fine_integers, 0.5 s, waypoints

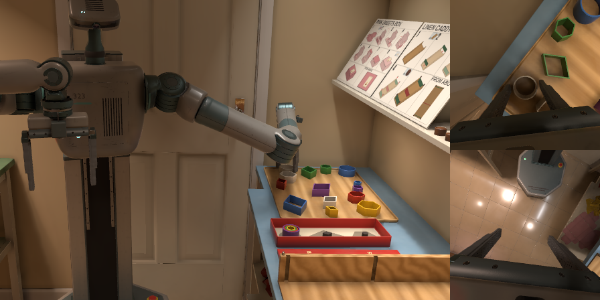R 510 -114 274, 0 0 -100, 0 100 0, 128. L -89 794 33, -9 15 -98, 86 51 0, 78. Base. Camera 1619 -95 694, -90 32 -30, 32 95 4
50959,-11403,27409,-5,-31394,10,12800,-8867,79358,3301,-14851,-25904,-1284,7755,0,0,0

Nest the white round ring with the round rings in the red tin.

50979,-11475,27411,-9,-31390,1,12800,-8894,79352,3093,-14711,-25928,-1324,5755,-14,-1,-11
